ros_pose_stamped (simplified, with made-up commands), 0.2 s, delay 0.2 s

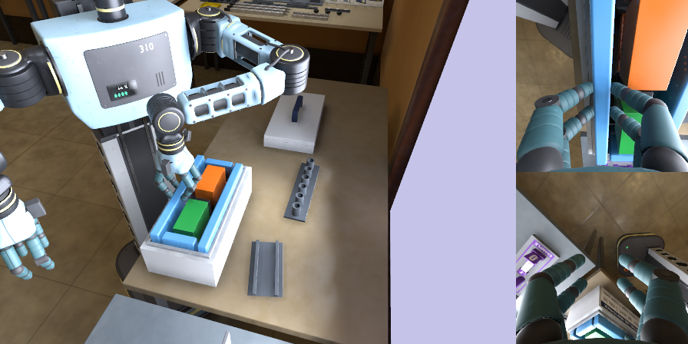R 364 -339 189, 0 0 -100, -100 6 0, 41, tips 19 -29 131, 19 29 131, -19 29 131, -19 -29 131. L 304 -20 125, 0 -1 -100, 78 63 -1, 17, tips 18 16 130, 19 -17 131, -19 -17 130, -19 17 130. Base. Camera 913 -236 735, -60 45 -66, 60 80 0
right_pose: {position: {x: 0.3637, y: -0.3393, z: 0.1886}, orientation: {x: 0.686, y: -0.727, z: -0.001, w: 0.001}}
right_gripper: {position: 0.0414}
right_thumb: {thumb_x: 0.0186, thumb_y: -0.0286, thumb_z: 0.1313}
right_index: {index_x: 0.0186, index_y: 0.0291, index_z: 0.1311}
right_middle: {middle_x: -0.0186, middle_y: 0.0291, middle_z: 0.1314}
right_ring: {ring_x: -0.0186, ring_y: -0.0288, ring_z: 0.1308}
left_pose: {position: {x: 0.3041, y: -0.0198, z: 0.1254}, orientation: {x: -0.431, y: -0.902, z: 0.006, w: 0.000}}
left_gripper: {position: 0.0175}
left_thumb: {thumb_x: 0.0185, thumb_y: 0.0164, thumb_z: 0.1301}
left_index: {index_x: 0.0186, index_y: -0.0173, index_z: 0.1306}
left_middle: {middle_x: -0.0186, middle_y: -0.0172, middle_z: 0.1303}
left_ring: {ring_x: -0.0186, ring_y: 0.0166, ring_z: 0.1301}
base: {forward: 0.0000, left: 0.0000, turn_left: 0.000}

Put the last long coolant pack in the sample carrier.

right_pose: {position: {x: 0.3635, y: -0.3391, z: 0.1888}, orientation: {x: 0.686, y: -0.727, z: 0.000, w: 0.001}}
right_index: {index_x: 0.0186, index_y: 0.0291, index_z: 0.1312}
right_middle: {middle_x: -0.0186, middle_y: 0.0290, middle_z: 0.1314}
right_ring: {ring_x: -0.0186, ring_y: -0.0287, ring_z: 0.1309}
left_pose: {position: {x: 0.3045, y: -0.0192, z: 0.1273}, orientation: {x: -0.431, y: -0.902, z: 0.006, w: 0.000}}
left_gripper: {position: 0.0236}
left_thumb: {thumb_x: 0.0185, thumb_y: 0.0186, thumb_z: 0.1300}
left_index: {index_x: 0.0186, index_y: -0.0206, index_z: 0.1308}
left_middle: {middle_x: -0.0186, middle_y: -0.0194, middle_z: 0.1302}
left_ring: {ring_x: -0.0186, ring_y: 0.0196, ring_z: 0.1301}
